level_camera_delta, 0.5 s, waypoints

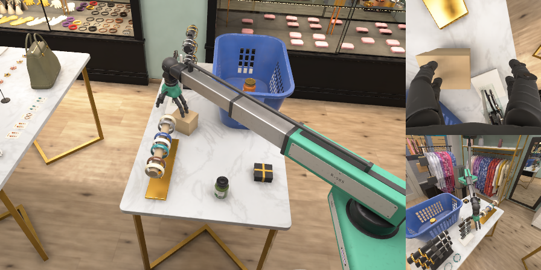R -121 1022 1244, 0 100 0, -87 0 49, 126, tips 19 -74 146, 18 74 147, -18 74 147, -18 -74 147. Camera 1135, 2 69 72, 100 -3 0

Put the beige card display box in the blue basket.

R520500493500501500500t500500500i500500500m500500500r500500500
